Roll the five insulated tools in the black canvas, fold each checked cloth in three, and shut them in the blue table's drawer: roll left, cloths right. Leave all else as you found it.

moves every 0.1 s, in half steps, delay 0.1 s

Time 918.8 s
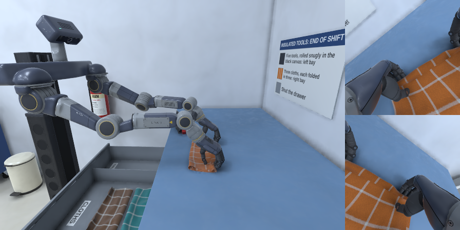C518 R538614428500600508599501483028t515524624i521567625m504567625r487567622l472570609e433566424 L546614476497600491401498515029t515477625i521432625m504433625r487433622l472429609e452564522

R490502500t500504500i500494500m500495500r500495500l500495500 L494502501t500495500i500504500m500505500r500505500l500505500
Rt500505500i500494500m500495500r500495500l500495500 L492502501t500494500i500505500m500505500r500505500l500505500
R492502501t500505500i500494500m500495500r500495500l500495500 Lt500494500i500505500m500505500r500505500l500505500
R492502501t500505500i500493500m500494500r500495500l500495500 L492502503t500494500i500505500m500506500r500505500l500505500
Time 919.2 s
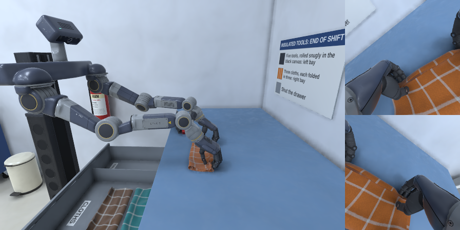C518 R537614428500600509599501483019t515527625i521561626m504561626r487561622l472564609e432568423 L545614476497600491401498515019t515472625i521437625m504438626r487439622l472435609e452565523

R492502499t500506500i500493500m500494500r500495500l500495500 Lt500493499i500505500m500506499r500505500l500506500
Rt500506499i500492499m500494499r500495500l500495500 Lt500493499i500505500m500506499r500505500l500506500
Rt500506499i500492498m500494499r500494500l500494500 Lt500493500i500505500m500506500r500505500l500506500
Rt500506499i499493498m500494499r500494500l500494500 Li500506500m500506500r500505500l500506500
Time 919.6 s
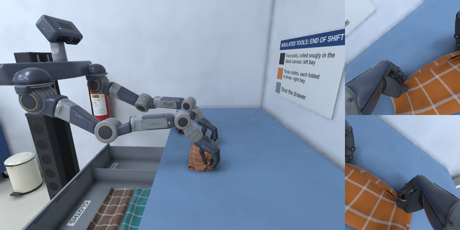C518 R536614428500600509599501483007t515532625i522554626m504555626r487555622l472557609e432570423 L545613476497600491401498515008t515467625i521443626m504444626r487446622l472442609e452566524

Rt500506500m500494500r500494500l500494500 Lt500498499i500506499m500506499r500506500l500506500
Rt500502500i499497499m500496500 Li500507499m500507499l500505500
Rt500509497i499495498m500497498l500497500 Lt500490497i499504498m501503498
Rt501517495i499491497m501495497 Lt501483496i499505498m501503498
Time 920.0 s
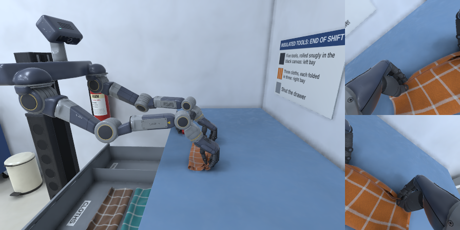C518 R536613428500600509599501483002t515533625i521550625m504551627r487548622l472550610e432569423 L545613476497600491401499515004t515467625i522449626m503449626r487452622l472450610e452566524

Rt501520493i499490496m501494497 Lt502477493i499508497m501504497
Lt502478493
hold
R496504499500500502500
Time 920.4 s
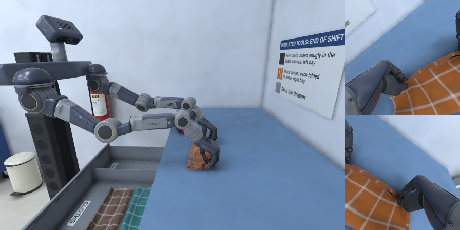C518 R536613428500600509599501483000t515536625i521549625m504550626r487547622l472549610e432569423 L545613476497600491401499515000t515462625i521448626m504447626r487453622l472451610e452566524

R496502499 L496504503
R496500499 L496502503
R496496499 L496498503
R494492499 L494492503
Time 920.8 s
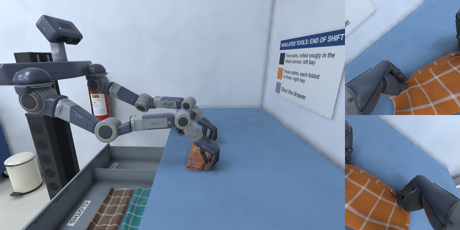C518 R536613428500600509599502483000t515536625i521549625m504550626r487547622l472549610e432569423 L545613476497600491401498515000t515462625i522448626m504447626r487453622l472451610e452566524

R494484499 L492486503
R492478499 L492478501
R490474502 L490474502
R488472502 L490472502
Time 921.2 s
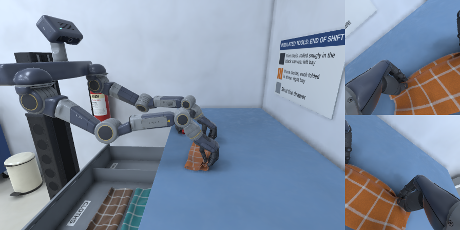C518 R535611428499600509599502483000t515536624i521549625m504550626r487547622l472549610e431570423 L544611476497600491401498515000t515462625i522448626m504447626r487453622l472451610e452566525

R488470500 L488472502
R486470501 L484468503
R484472503 L482470503
R484472503 L484474501
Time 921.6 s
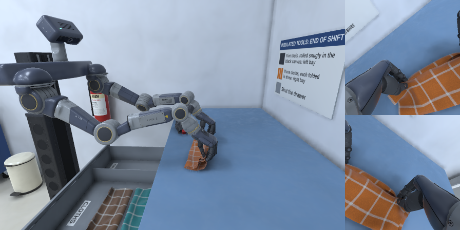C518 R533605428500600509599502483000t515536624i521549625m504550626r487547622l472549610e431571422 L542605477497600491401498515000t515462625i522448626m504447626r487453622l472451610e452567528

R486476502 L486478501
R488484502 L488484502
R492490501 L492490501
hold
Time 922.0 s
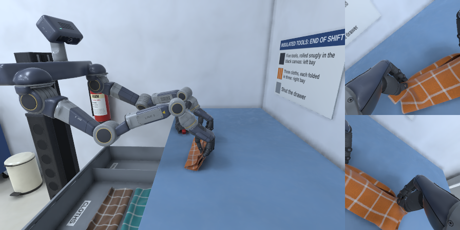C518 R530600429500600509599502483000t515536624i521549625m504550626r487547622l472549610e430572422 L539600477497600491401498515000t515462625i522448626m504448626r487453622l472451610e452568529

hold
hold
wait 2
R494494501 L494494501
R490488502 L490488502
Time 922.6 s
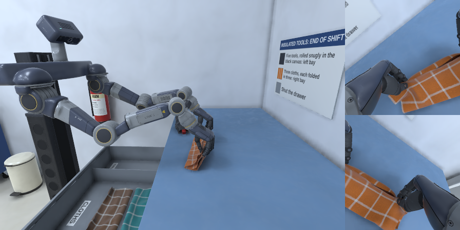C518 R530599429499600509599502483000t515536624i521549625m504550626r487547622l472549610e430572422 L539600477497600491401498515000t515462625i522448626m504448626r487453622l472451610e452567529

R484480501 L484480503500502500500e502496512
R480476502502500498500 L480474504500502498500
R476470502 L474470505500502498500
R472468503 L470468503
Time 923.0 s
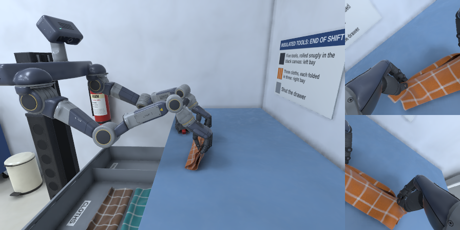C518 R528596429500600509599501483000t515536624i521549625m504550626r487547622l472549610e429574422 L537596478498600491401499516000t515462625i522448626m504448626r487453622l472451610e452568532

R468468504500502498500 L468468504498502500500
R466472504 L466470504
R466474504 L464474504500502500500
R466476504 L464476504
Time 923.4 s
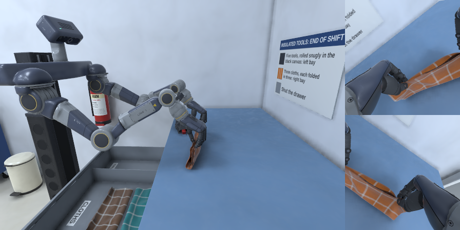C518 R521589430502600509598500482000t515536624i521549625m504550626r487547622l472549610e427577421 L530589478498600490401500517000t515462625i522448626m504448626r487453622l472451610e451570535

R464476502 L464478502
R460478501 L462478501500500500500
R460480501 L460480503
R460482503 L460482503
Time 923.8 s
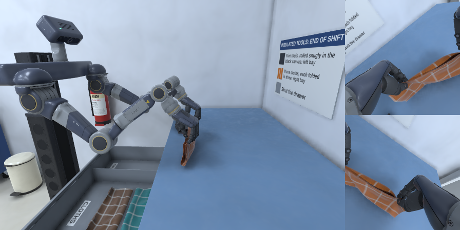C518 R514584431502600509598500482000t515536624i521549625m504550626r487547622l472549610e425580421 L522584479498600490402500517000t515462625i522448626m504448626r487453622l472451610e449572538

R462486503 L464484500
R468488502 L468488502
R476492500 L476492502
R482494501 L484496501e499498506
